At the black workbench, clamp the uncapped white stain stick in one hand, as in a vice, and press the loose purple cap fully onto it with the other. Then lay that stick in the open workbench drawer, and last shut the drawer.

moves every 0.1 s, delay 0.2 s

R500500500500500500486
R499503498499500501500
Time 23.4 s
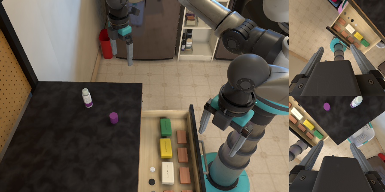C548 R481639423501600500431501572080e532587467 L548627327499600500431499572080e611579308

R498508494498500502500
R497517487497501504500
R495527480495501506500
R492534474493501507500
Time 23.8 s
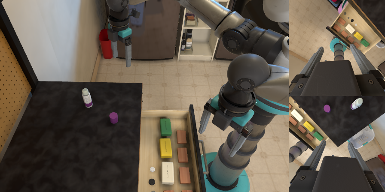C548 R481641421498600497431501572066e532588468 L548627327499600500431499572080e611579308

R491540470492501509500
R491542468492501510500
R491543466491501510500
R491539468492501510500
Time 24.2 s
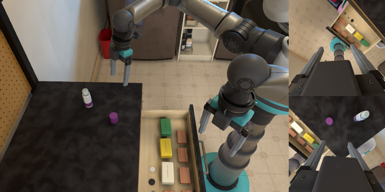C548 R478657410487598488432500573066e530595468 L548627327499600500431499572080e611579308

R491534472493501509500
R494527478494501507500
R496518486495500505500
R497508493
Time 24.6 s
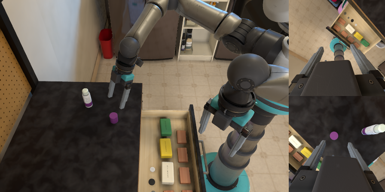C548 R474673397474594478434499575066e526597464 L548627327499600500431499572080e611579308

R499503497
hold
hold
R500500500499500500494 L500500500500500500478
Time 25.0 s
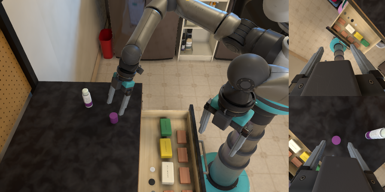C548 R474677394471592475434500575066e525597462 L548627327499600500431499572080e611579308

R500504500 L498500502500501502500
R499509498 L495501504499503504500
R497514496 L491502506498506507500
R496518495 L487502509498508510500
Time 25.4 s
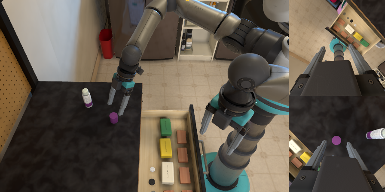C548 R474678394471592474434501575060e525597462 L547627328497600500432498573065e612579307

R496519496 L484502512498510513500
R497517496 L482502513497511514500
R497511496 L481502513497511515500
R498506498500500500460 L481502514497511515500
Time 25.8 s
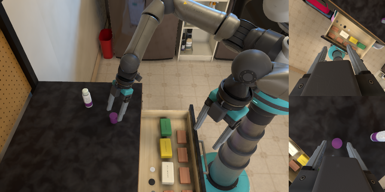C548 R472686392471592474434500575060e522597457 L541628332480598498443490582058e613579306

R499503499500500500460 L482502514497511515500
R500501500500500500460 L482501514497511515500
R500500500500500500460 L482501514497511515500
R500500500500500500463 L482501515497511515500
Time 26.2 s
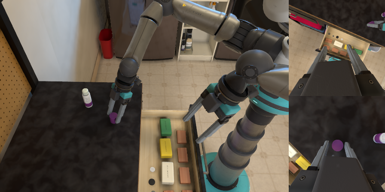C548 R471689391471592474434500575042e521597454 L533629338458591498461484590058e614581304

L482501515498511515500
R500499500 L482501514497511515500e501507496
R500495500 L482501514497511515500e500507497
R501489500 L483500515497511515500
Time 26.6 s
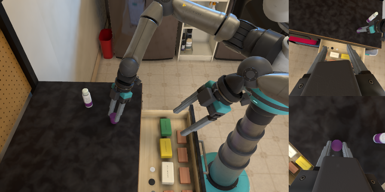C548 R471688391471592474434500575032e521597454 L525629345438579503481481596058e614584302

R502479499500499500500 L483500515497512515500
R504470496500497500500 L483500515497512515500
R508463491501494500500 L483500515497511515500
R512458486501492500500 L483500516497511515500
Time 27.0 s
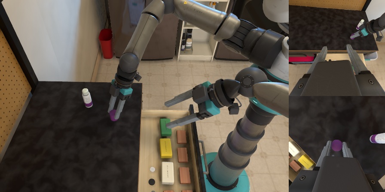C548 R472681390471592473433500574032e522596456 L517629351423563512502484599058e614589301

R516457482500490500500 L484500516497511515500
R519458479500488500500 L485500516497511515500
R520458478500487500500 L486500515498510514500
R520458478500487499500 L487499512498509512500
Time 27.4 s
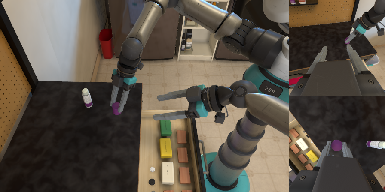C548 R478663384475592470423500564032e525591459 L510629359414546523522492597058e611597300

R520458478500487499500 L491499508498506509500
R519458478500487500500 L495500505499504506500
R518463481500488500500 L498500503
R515469484500490499500
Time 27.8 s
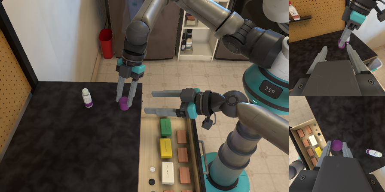C548 R486644374481592466412500548032e526584456 L505629363411532532534499594058e608606300

R510478489500493499500
R506487493500496500500
R503494497
hold
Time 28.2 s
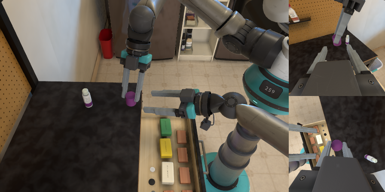C548 R492632368486592464407500536032e528578452 L505629364411531533535500594058e608608300

R500500500
hold
L499500500500500500497
L496500501500500500497
L492500503
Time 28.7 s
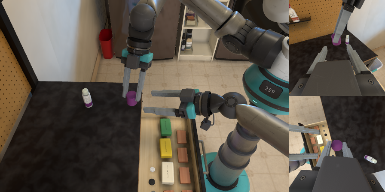C548 R493631368486592464406500535032e528577451 L505629364411531533535500594058e608608300

L486501505
L481502506
L478504508
L477505509
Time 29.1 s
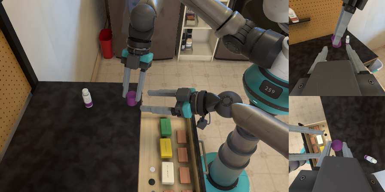C548 R493631368486592464406500535032e528577451 L501629365411531533535500594055e605608302

L481505507
L487504505
L492502503
L495502502
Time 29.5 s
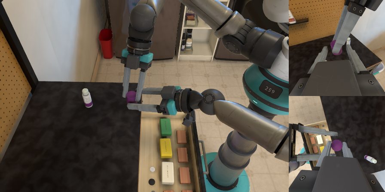C548 R492631368486592464406500535032e528577451 L492631368411531533535500594055e598608308

hold
hold
L500499499
L500499499500500500460
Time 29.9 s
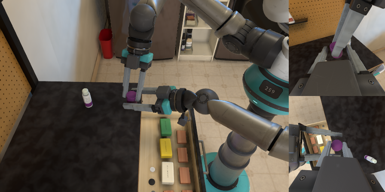C548 R492631368486592464406500535032e528577451 L489632369411531533535500594055e596609310

L500500500500500500460
L500500500500500500460
L500500500500500500460
hold
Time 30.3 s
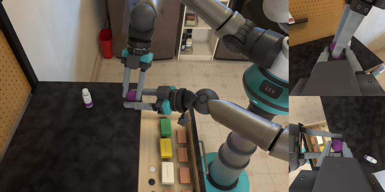C548 R493631368486592464406500535032e528577451 L489632369411531533535500594040e596609309

hold
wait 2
R500500500500500500512
hold
hold
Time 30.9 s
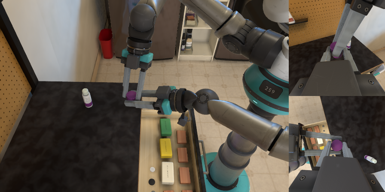C548 R493631368486592464406500535032e528577451 L489632369411531533535500594032e596609309

hold
R500498500
R500494501
R501487502
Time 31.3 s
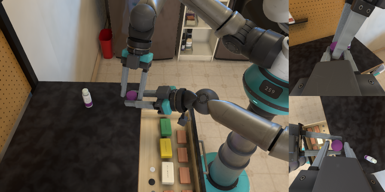C548 R493631368486592464406500535044e528577451 L489632369411531533535500594032e596609309

R501479503
R499476507499500500500
R494480512497500501500
R487491520494501503500
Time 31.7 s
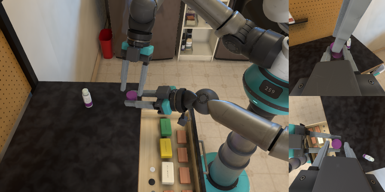C548 R493624369486592464406500535044e529576451 L489632369411531533535500594032e596609309

R480503529492503504500 L500500500500500501500
R475513534490503504500 L500500501501500503500
R472519536489503505500 L500500500502500504500
R472525536489503505522 L500501500502500506500
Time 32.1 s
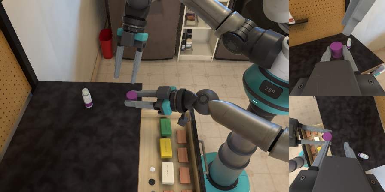C548 R486622379481587455407499537044e530582461 L489632369411530533535500594032e596609309

R474529533490503505500 L500500500502500507500
R475534530492503505500e506572509 L500500500503500506500
R476539528492503504500 L501500499503500506500e505528500
R477541527492503503500 L501500499502500505500
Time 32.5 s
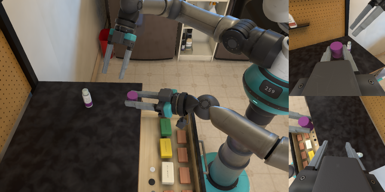C548 R474633393473576441409499541058e531612474 L489632369408521534535500594032e597618308

R478541526492502504500 L501500500501500504500e503519502
R478541526493502504500 L500500500e502514502
R478541526492503504500
R478541526492503504500
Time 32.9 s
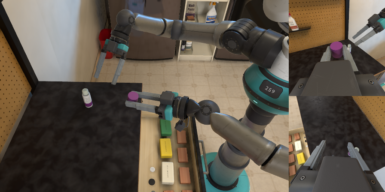C548 R464651405466566433410499544066e537637474 L490632369407514534535500594032e599628309

R479541526492502504500
R480538524493502504500
R481534521493502504500
R485527517495502503500
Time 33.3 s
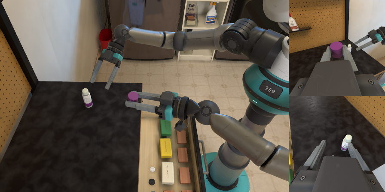C548 R454668417460555427412500548066e543650471 L490632369407514534535500594032e599630309

R490517511497501502500
R495509506498501501500
hold
hold
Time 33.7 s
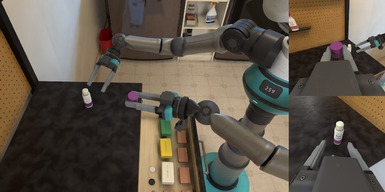C548 R448678423457548424413500549066e542654467 L490632369407514534535500594032e599630309

hold
R498501497501500500497
R495502493
R491504487500499500500
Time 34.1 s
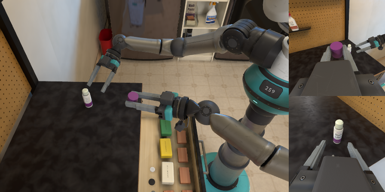C548 R448679423456548424413500550066e542655466 L490632369407514534535500594032e599630309

R489505483
R488505480
R487505478
R489504482
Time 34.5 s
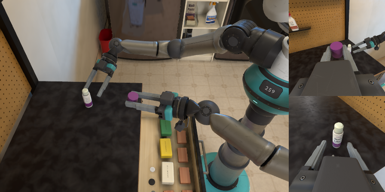C548 R444681417457548424413500549063e538654462 L490632369407514534535500594032e599630309

R492503487
R495502491
R497501495
R499501498
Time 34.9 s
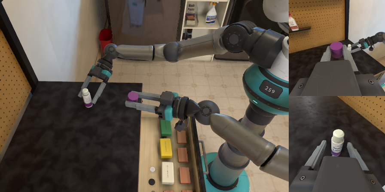C548 R440682410457548424413500549063e533654456 L490632369407514534535500594032e599630309

hold
R500500500500500500460
R500500500500500500460
R500500500500500500460
R500499500500500500460
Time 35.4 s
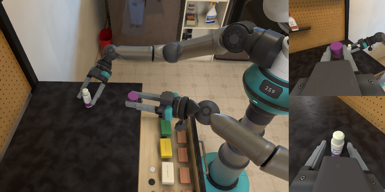C548 R439683409457548424413500549062e533654455 L490632369407514534535500594032e599630309

R500500500500500500460
R500500500500500500465
hold
hold
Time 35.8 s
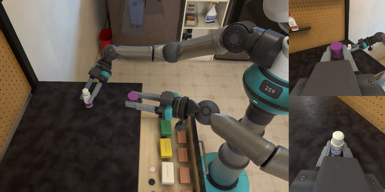C548 R439682409457548424413500549031e533654455 L490632369407514534535500594032e599630309

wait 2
R500499500
R501495501
R503489502
R509482500500499500500
R516479496500497500500
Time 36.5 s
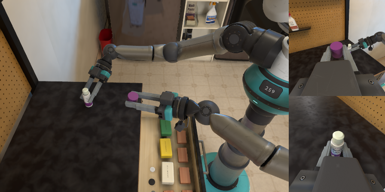C548 R440681409457548424413500549031e533654456 L490632369407514534535500594032e599630309

R525478488500495500500
R533480481499493500500
R539483476499491500500
R543486473500491500500e515506512
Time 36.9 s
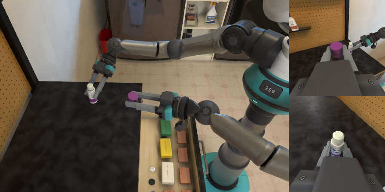C548 R448672405461548422410500544031e537654461 L490632369407514534535500594032e599630309

R544487472500491500500e515505511
R545486472499490500500
R544486472499490500500
R543487472500491500500
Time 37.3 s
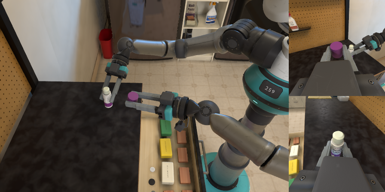C548 R468666394472548417405500532031e544657466 L490632369407514534535500594032e599630309

R540487472500491500500
R535487472500492500500
R526488471500494500500
R516489471499496500500
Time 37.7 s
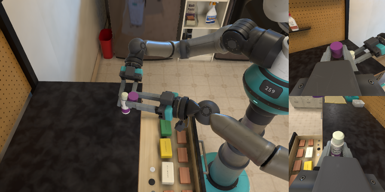C548 R486660382483548414402500519031e547659468 L490632369407514534535500594032e599630309

R506490474499498500500
R500491478500499500500
R498494485
R498497491
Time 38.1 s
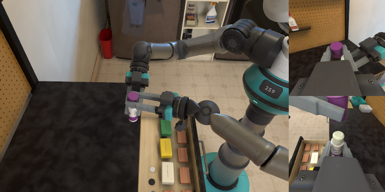C548 R492655369488548413401500514031e543657465 L490632369407514534535500594032e599630309

R499498495
hold
hold
hold
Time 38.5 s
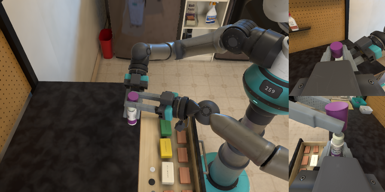C548 R492654366488548413401500514031e539656463 L490632369407514534535500594032e599630309

L500504502499500499500
L500508504498500497500e498503503
L500508504e498506504
L500506502e500506502
L500503500e500507502
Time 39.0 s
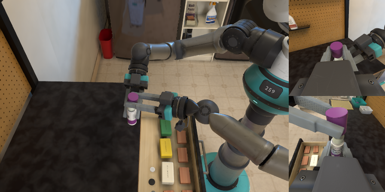C548 R492654366488548413401500514031e539655463 L490635370408517534535501594032e598630310

L499501499e500506502
L499501499e500505502
L499501499e501504501
L499501499e500504502
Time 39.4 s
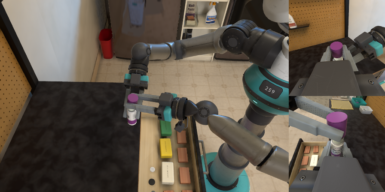C548 R492654366488548413401500514031e539656463 L489636370408517534535501594032e598633310

L499501501e500502501
L500502502e499503502
L500502502e499503502
L499501501499500498500e498495500
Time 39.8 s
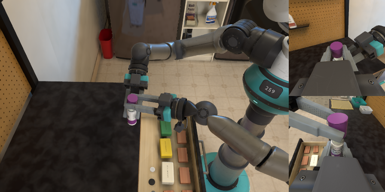C548 R492654366488548413401500514031e539655463 L489636370408517534535501594032e598634311

L498502499499500496500e496488499
L498502499498500493500e494478498
L500503500496500491500
L500503500496500491500
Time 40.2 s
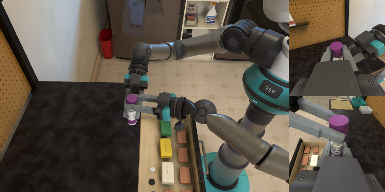C548 R492654366488548413401500514031e539656463 L488637370408522534534500594032e598633311

L500504500497500493500
L500502500499500496500
hold
hold
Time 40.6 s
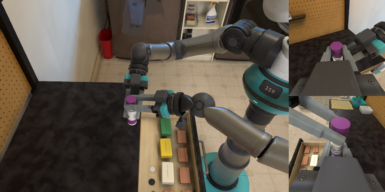C548 R492654366488548413401500514031e539656463 L488639370412534532535501594032e595622311

hold
L501503500
L501506500
L500508499
L500507499499500500511
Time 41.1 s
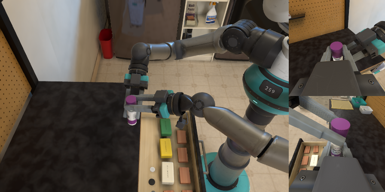C548 R492654366488548413401500514031e539656463 L488639370412534533535500594032e595622311

hold
hold
hold
hold
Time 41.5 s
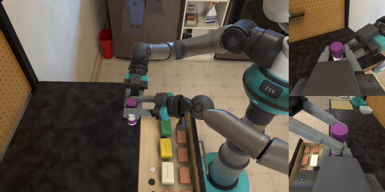C548 R492654366488548413401500514031e539656463 L488642370412534532535501594043e595624311

L501496500
L502491500
L503486499
L503482498
L502484499
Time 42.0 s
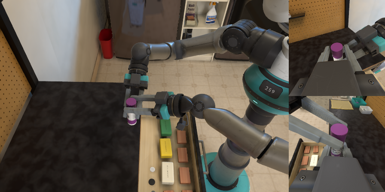C548 R492654366488548413401500514031e539656463 L489640370412534532535501594043e595622311

L502488499
L501494500
hold
L500500500
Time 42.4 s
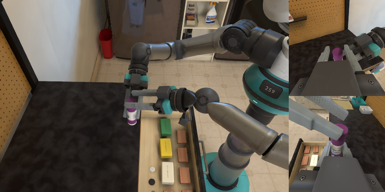C548 R492654366488548413401500514031e539656463 L490633369412534532535501594043e596618310

L500500500500500500460
L500500500500500500460
L500500500500500500460
hold
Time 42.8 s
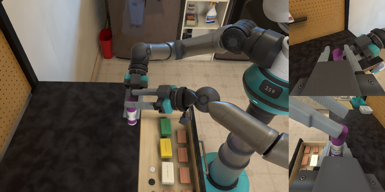C548 R492654366488548413401500514031e539656463 L490633369412534532535501594041e596617310

hold
hold
hold
hold
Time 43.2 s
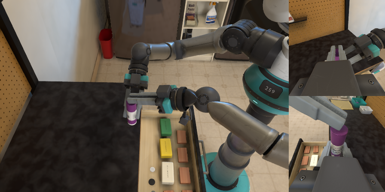C548 R492654366488548413401500514031e539656463 L490633369412534532535501594005e596617310

L500501500
L500503500
L500506500
L500510500
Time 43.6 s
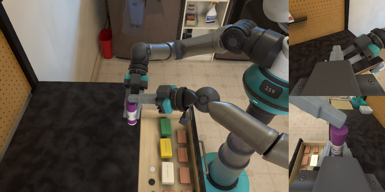C548 R492654366488548413401500514031e539656463 L490633369412534532535501594000e596617310

L500513500
L501516499
L501519499
L501520499
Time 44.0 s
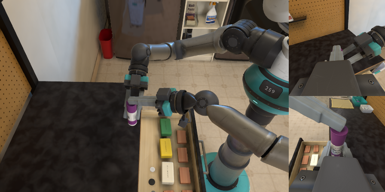C548 R492655366488549414401500514031e539656463 L490636370411533533535501594000e596620310

L501520499
L501520499
L501518498
L501510498
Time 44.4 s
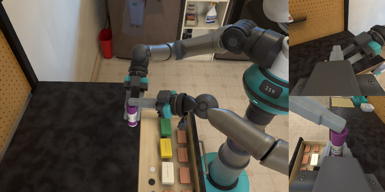C548 R492656366489550414401501514031e539656463 L490637370411530533535502594000e597623310

L501500499
L500493500
L500489500
L500492500
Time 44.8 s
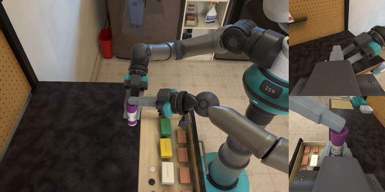C548 R492654365488548413401500514031e539656462 L490635369411532533535501594000e596621309

L500495500500500499500
hold
hold
R502505502502500499500 L505499498
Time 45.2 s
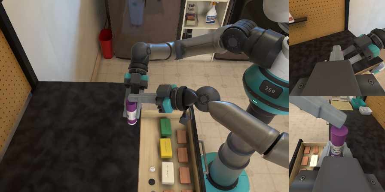C548 R492653366488548413401499514031e539655463 L490632369412534532535501594000e596617309

R504508504505500500500 L512497496501500501500
R508511506509499500500 L521495491
R510515508512499500500 L530494488501500501500
R512520510515499499500 L537491485501500501500
